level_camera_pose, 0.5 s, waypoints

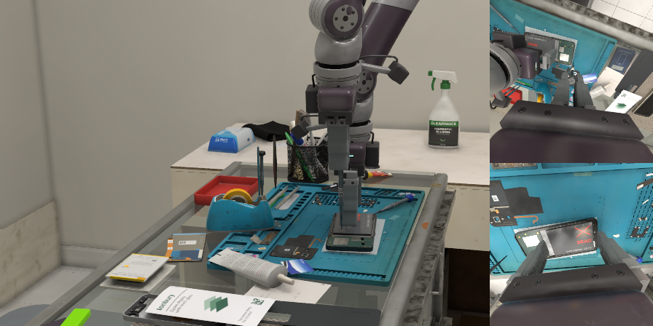R 165 443 1316, 0 100 5, 19 -5 98, 94. L 132 324 1195, 3 99 14, -20 14 -97, 14. Base. Camera 486, -1 26 96, 100 3 0
R541611579500600505519495598094 L533581549503599514480514403014 B500500500

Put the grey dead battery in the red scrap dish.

R541616579500600504518496598094 L533581549503599514480514403000
